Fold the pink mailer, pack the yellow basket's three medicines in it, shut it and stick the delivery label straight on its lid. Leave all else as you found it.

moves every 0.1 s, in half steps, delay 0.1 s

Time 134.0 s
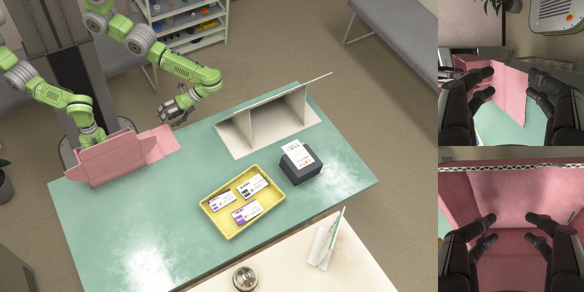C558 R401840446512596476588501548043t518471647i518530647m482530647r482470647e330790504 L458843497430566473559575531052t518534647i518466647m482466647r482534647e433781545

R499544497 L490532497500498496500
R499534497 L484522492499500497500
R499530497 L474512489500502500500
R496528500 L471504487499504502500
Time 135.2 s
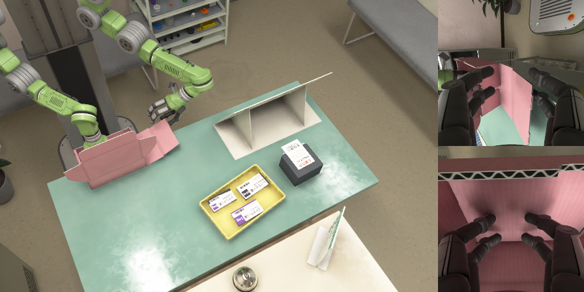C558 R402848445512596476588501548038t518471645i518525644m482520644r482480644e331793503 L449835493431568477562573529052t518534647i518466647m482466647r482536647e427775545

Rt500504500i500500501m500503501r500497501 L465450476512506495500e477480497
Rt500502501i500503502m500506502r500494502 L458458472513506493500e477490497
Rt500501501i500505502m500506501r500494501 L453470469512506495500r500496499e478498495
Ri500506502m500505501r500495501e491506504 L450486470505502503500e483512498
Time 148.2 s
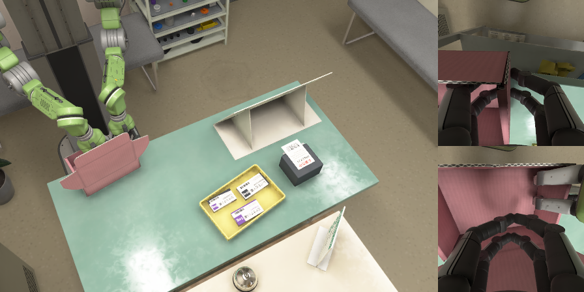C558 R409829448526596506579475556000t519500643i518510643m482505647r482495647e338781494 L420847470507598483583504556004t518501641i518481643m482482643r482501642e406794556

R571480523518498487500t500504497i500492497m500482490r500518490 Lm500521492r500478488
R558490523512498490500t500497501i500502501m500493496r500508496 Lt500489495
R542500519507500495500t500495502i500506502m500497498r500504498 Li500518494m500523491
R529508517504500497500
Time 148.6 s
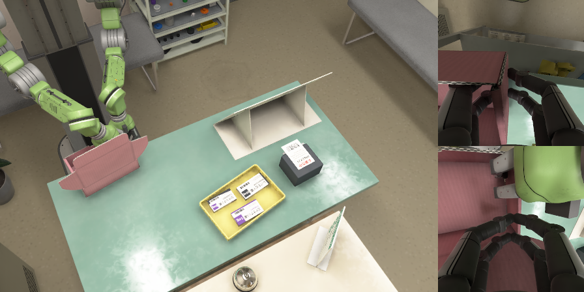C558 R422825453532593517576464554000t519498644i518511644m482506647r482494647e344779490 L420847470507598483583504556004t518500642i518480644m482481644r482500643e406794556

R521510515t500502499i500498499m500490495r500510495 Li500518493
R511508510t500512494i500483493m500478487r500521487
Rt500518489i500474486m500470479r500529479
Rt500495503i500505503m500502501r500497501
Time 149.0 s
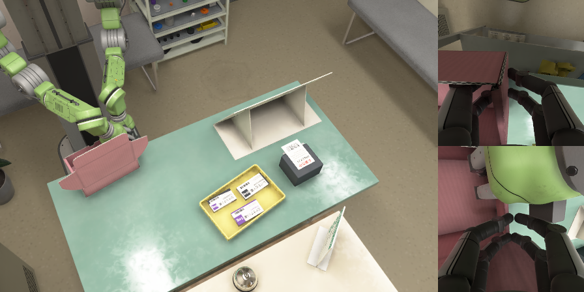C558 R427827455532593518576463553000t519499643i518510643m482505646r482495646e346779491 L420847470507598483583504556004t518500642i518480644m482481644r482500643e406794556

Rt500495503i500503503m500503501r500496501
Ri500504503m500504501
Ri500500501
R497498501i500498501m500501500r500501500
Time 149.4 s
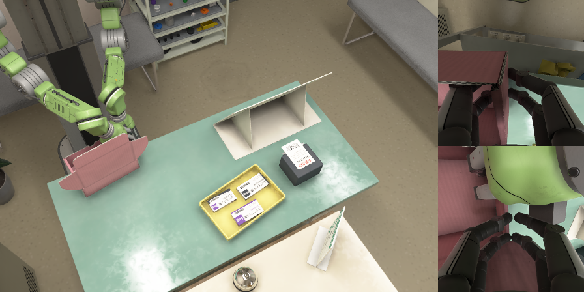C558 R426827455533593518576463553003t519495646i518514646m482508646r482492646e346779491 L420847470507598483583504556004t518500642i518480644m482481644r482500643e406794556

Ri500497500m500499500
R497498501t500501500i500496500m500503500r500497500
Ri500495500m500502500r500497500
Rr500498500
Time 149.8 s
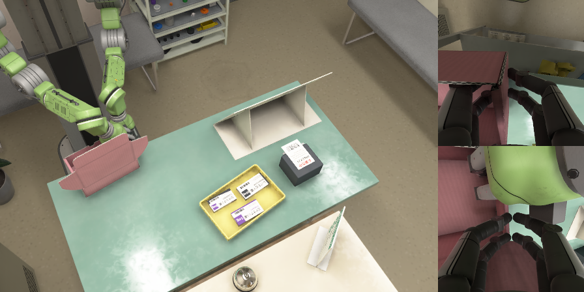C558 R426827455533593518576463553000t519495646i518510647m482510646r482490646e346779491 L420847470507598483583504556004t518500642i518480644m482481644r482500643e406794556

Ri500495500m500501500r500499500
Rt500504498i500493497m500495498r500505498 Lt500494497i500513495m500517493r500486493
Rt500512494i500482490m500482491r500517491 Lt500497499i500508498m500513496r500490496
Rt500513493i500481489m500482491r500518491 Lt500499500i500505499m500510497r500493498
Rt500505497i500493496m500496498r500504498 Lt500500501i500503499m500508498r500494498
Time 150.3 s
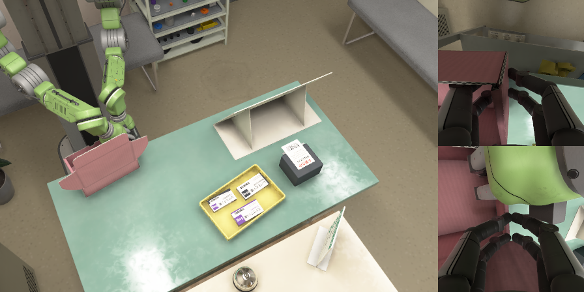C558 R426827455533593518576463553000t519496646i518506646m482506644r482494644e346779491 L420847470507598483583504556005t518501643i518480644m482481644r482501644e406794556

Rt500502499i500498499m500501501r500499501 Lt500501500i500501499m500506498r500495498
Rt500501499 Lm500505499r500496499
Lt500501500i500499500m500504499r500498499
R497500501 Lt500501501m500504499r500498500
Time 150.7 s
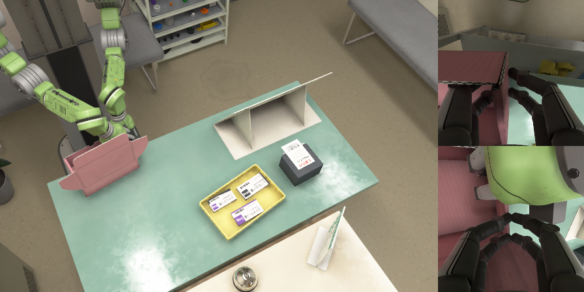C558 R426827455533593518576463553000t519495646i518508646m482507645r482493645e346779491 L420847470507598483583504556008t518502643i518479644m482480644r482502644e406794556

R495508497m500499499r500501499 Lt500501501m500503499
R491516495 L499502502t500499500i500500501m500502500r500495498
R493518496500498500500m500498499r500502499 Lt500499499
R496518500r500502500
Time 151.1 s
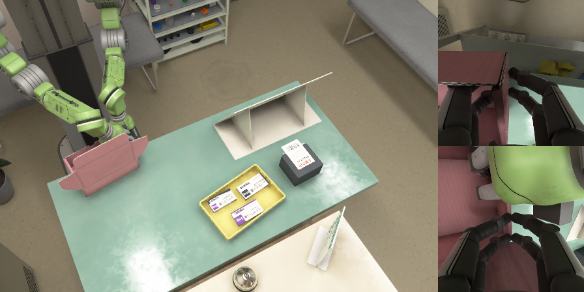C558 R425829454533593518576463553000t519495646i518508646m482507645r482493645e345780491 L420847470507598483583504556009t518503644i518478644m482480645r482502644e406794557

R497516501
R496518500 Lm500502499r500496498
R495520497
R491528495r500502499 Li500500499
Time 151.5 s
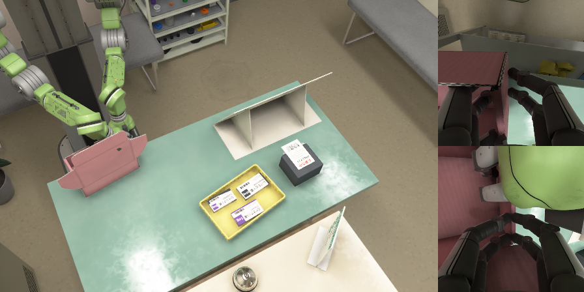C558 R425832454533593519575462554000t519495645i518508646m482507645r482493645e345781490 L420847470507598483583504556009t518502643i518478645m482479645r482501644e406794556

R489534495
R489540495t500504499i500491498m500494498r500505498 Lt500498500i500502499m500505499r500494498
Rr500505498
R492540498t500504499i500488498
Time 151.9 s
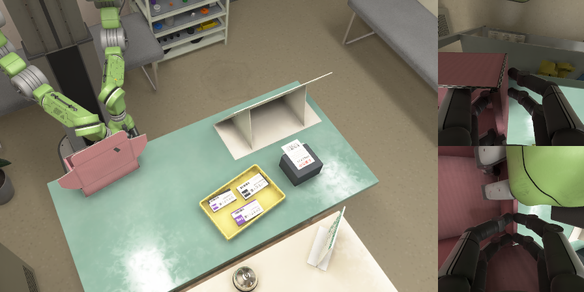C558 R424832454535592519574461554000t519497645i518512645m482509645r482495645e344782490 L420847470507598483583504556008t518502644i518478644m482479645r482501644e406794556

Ri500487497m500492497r500504498
Rt499500500i500492499m500496499r500499500
hold
hold
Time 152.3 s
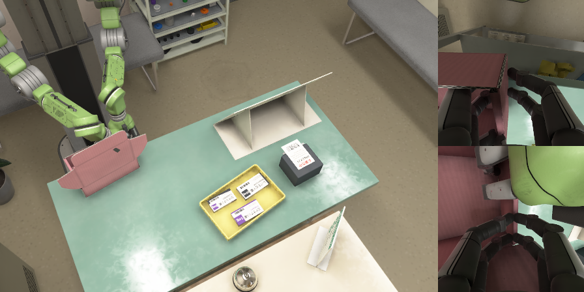C558 R424832454535592520574460554000t518498645i518512645m482509645r482495645e344782490 L420847470507598483583504556008t518501644i518478644m482479645r482501644e406794556

R492544498t500507496i500482494m500486494r500510495
R490550497t501508496i500480494m500484494r500512495
R488554494t501508496i500479493m500484493r500512494
R486558493t500501500i500488499m500493498r500501500 Lm500506499
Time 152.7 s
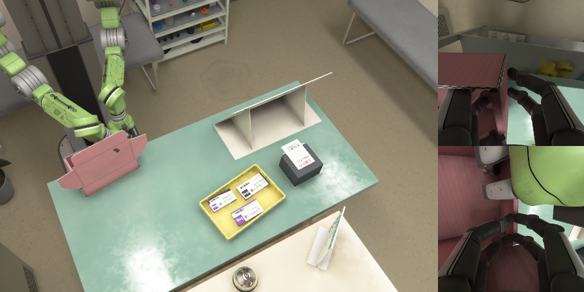C558 R424832454535591520574460554000t518500644i518512644m482509645r482497644e344782490 L420847471507598483583504556008t518501644i518477644m482478645r482500644e406794556

R486564493t500498501i500491500m500496499r500497501
R486568493t500497501i500491500
R504504493502500501500t500498501m500494499 L504504493i500502500r500494497
Lm500505498
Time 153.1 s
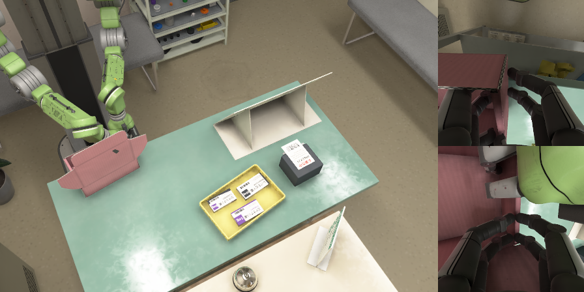C558 R423833453536591521573458554002t519498645i518516646m482512646r482495644e344782489 L420847471507598483583504556008t518501644i518478644m482479646r482501645e406794556

Ri500488498
Rr500501500 Lr500495498
R495508504
R495508504 Lm500504499r500496499
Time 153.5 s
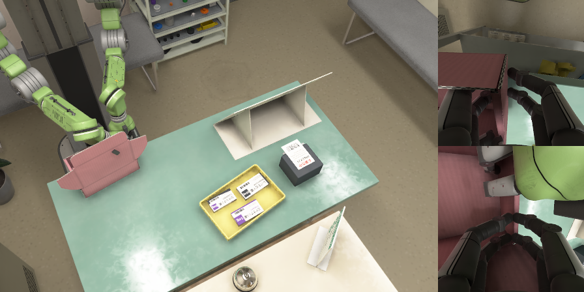C558 R425832452536591522574458553000t518496646i518510646m482507645r482493645e344781489 L420847470507598483583504555008t518501644i518478645m482479645r482500644e406794556

R490494502496500503500t500495501i500500499m500504501r500496501 Li500501500m500502500r500498499
R483478498495502506500t500481502i500513501m500516502r500484502 Lt500501500i500499500m500499500r500500499
R472464493495504504500t500473500i500523500m500525501r500475501 L495500497m500499500r500501500
R461464489498506504500t500476500i500523501m500523501r500477501 L493498492t500503500i500498500m500498500r500502500
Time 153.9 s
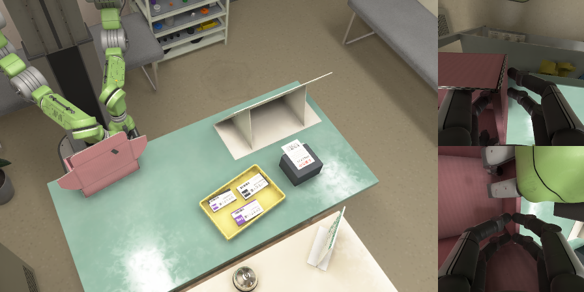C558 R423829451534592519575461553014t518485647i518515646m482515647r482485647e343780490 L420848470507598483583504556009t518502644i518477645m482478645r482501644e406794556

R433474482507510499500m500514500r500485500 L490494488t500503500i500497500m500498500r500503500
R405482471516514495500 L490492488t500507500i500494500m500495500r500507500
R388486465520518492500e446504504 L493476492t500518502i500488501m500489501r500519501
R381486464522518493500e452508502 L496458498t500524502i500483501m500483501r500525502
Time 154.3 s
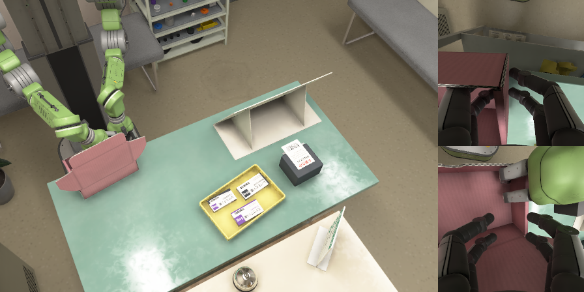C558 R407824446538590522578456544051t518466647i518533647m482533647r482467647e334779492 L419846467507598483583504555019t518507644i518473645m482474645r482506644e406793554

R383484460527522491500e460504491 L498448504t500525502i500480501m500480501r500526502e501490498
R389482454533526488500 L498448504i500487501m500487500r500518501
R402478450540528487500e472478459 L499450497i500494500m500495500e501496494
R417472446544530484500 L500448491501500498500t500503500i500501500m500501500
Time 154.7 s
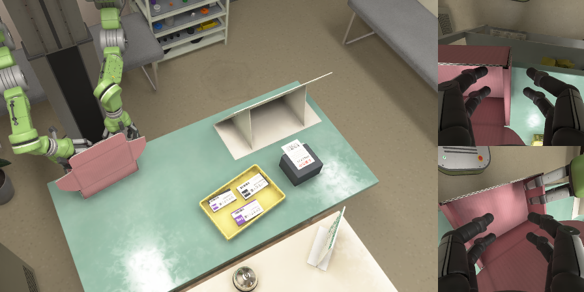C558 R384820438549581532580443520051t518466647i518534647m482533647r482466647e326778488 L418836467507598483583504555065t518534646i518453647m482455647r482533646e406791553

R427472445547532483500 L500452482501498494500i500503500m500503500r500502500
R433472448547532483500 L496456473499498493500i500504500m500504500
R439468453546532485500e471476438 L486468466496500494500i500505500m500505500
R449468456546530485500e471490442 L474480458496500494500i500505500m500505500
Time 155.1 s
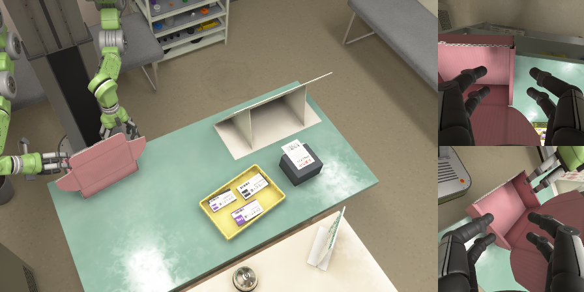C558 R370814427567561543572434481051t518466647i518534647m482533647r482466647e320770475 L418826462511598482583501556064t518536646i518456646m482458647r482535646e406788546

R466468460547530488500e475496449 L466492456496500495500i500505500m500505500e494486463
R484464465547530491500e481496459 L463498454493500496500i500505500
R502462470550530494500e489506469 L465514459493500496500i500504500e496498482
R515460474552530495500e495506484 L471530465495500497500e492510476
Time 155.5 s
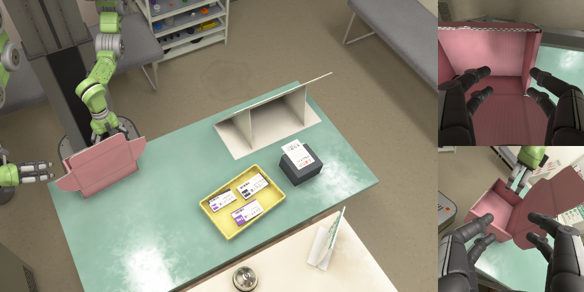C558 R364806418581539544559441445051t518466647i518534647m482533647r482466647e316770466 L411825452514597479583500556058t518536646i518462646m482463647r482535646e405786539

R529456479551528497500 L481546475496500498500
R539458482551526497500 L491562487
R543456482551526497500 L496568494
R542458483551528497500 L497568496
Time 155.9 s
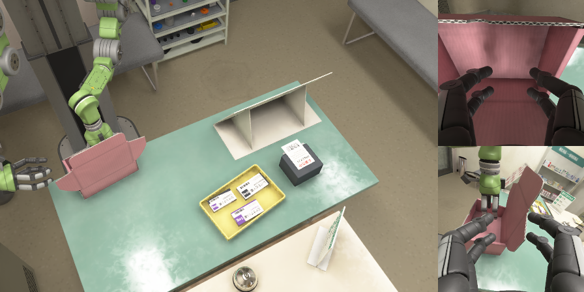C558 R370797412590522539544467417051t518466647i518534647m482533647r482466647e317769465 L407836447516596478583499556057t518536646i518464647m482463647r482535646e404790537

R539460486546526499500 L497558496
R532466490539522498500 L499544497
R519478494525512499500 L501532498
R507492499 L502528501
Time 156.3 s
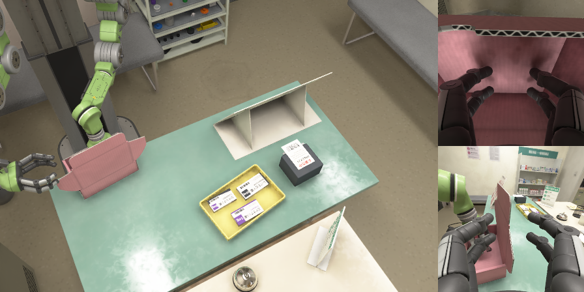C558 R378789409595510528529495404051t518466647i518534647m482533647r482466647e318769467 L407847446516596478583500556056t518536646i518464647m482463647r482535646e404793537

R502498501501502498500 L504520502
Li500499501
R503500499500500500500 Lt500500501
R503500499
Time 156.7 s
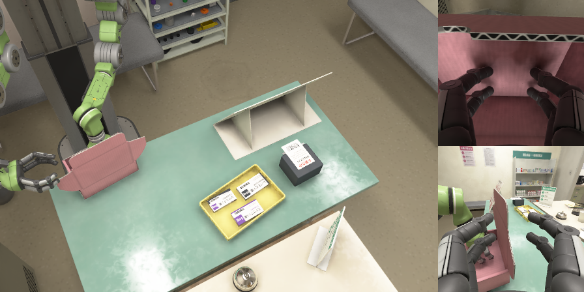C558 R378789409596509527528497404051t518466647i518534647m482533647r482466647e318769467 L407848446515596477583500556056t518536646i518465645m482463647r482536646e404793536

Li500498502
hold
hold
R504500500
R507500499 Li500497502
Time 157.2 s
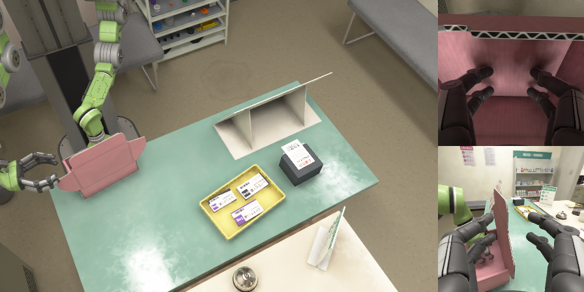C558 R378789409596509528528497404051t518466647i518534647m482533647r482466647e318769467 L407848445515596477583500556056t518536646i518465646m482463647r482536646e404793536

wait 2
Li500497502
hold
R508500506500498500500t500505500i500495500m500495500r500505500 Li500496502
R525500522497492501500t500511500i500490500m500489500r500511500e509512509 Lt500499501e500504504
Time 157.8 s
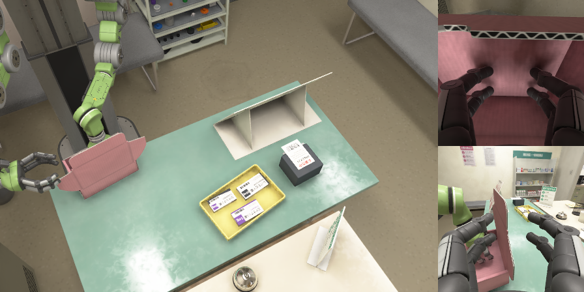C558 R379789409596509528528497404051t518466647i518534647m482533647r482466647e318769467 L407848445515596477583501556055t518536646i518465646m482463647r482536646e404793536

R539500533496488500500t500513500i500488500m500487500r500513500e515522514 Li500496503e500502504
R546500537496488498500t500513500i500487500m500487500r500513500 Li500495503
R544500532495490497500t500513500i500487500m500487500r500513500
R536502527488490496500t500504499i500495499m500495499r500505499
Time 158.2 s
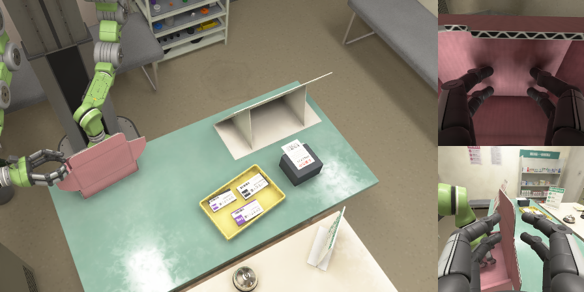C558 R386789416593510535535494407023t518481647i518521647m482520647r482480647e322773470 L407848446514596477583501556055t518536647i518465647m482463647r482536646e404793536

R525502522478492491500t500510496i500486495m500485495r500514495 Li500495502
R510504516463494485500t500511496i500484494m500484494r500516494
R498504513454494481500t500511496i500485494m500485494r500515494 Li500494501
R492504512450494479500t500507498i500489496m500490496r500511496
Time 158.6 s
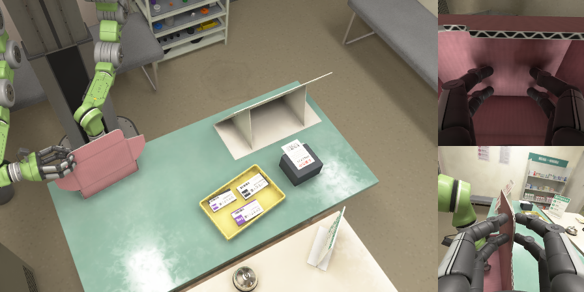C558 R390789420592510537539473412000t518493644i518509644m482506644r482491644e323775473 L407848446514596477583501556055t518536647i518465647m482463647r482536646e404793536

R492504512448494478500t500505498i500488495m500491496r500514494
R493504510447494480500t500503499i500489496m500493497r500512495 Lt500501500
R495506511447494480500t500501499i500491496m500496498r500511495 Li500494501
R495506511448494478500t500499500i500493497m500499499r500510496
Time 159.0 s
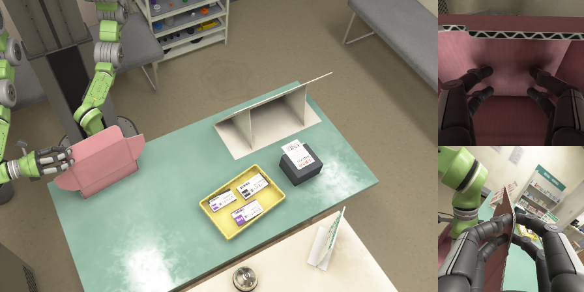C558 R388790423592510538535438430000t518495644i518510645m482504643r482488646e322779476 L407848446515596477583501556055t518536647i518465647m482463647r482536646e404793536

R495508511448494478500t500498500i500494498m500502500r500509496
R495510511447496480500r500510496 Li500493502
R495512511447496480500t500501499i500492497m500498499r500512495
R495514511447494480500t500505498i500487495m500493497r500517493
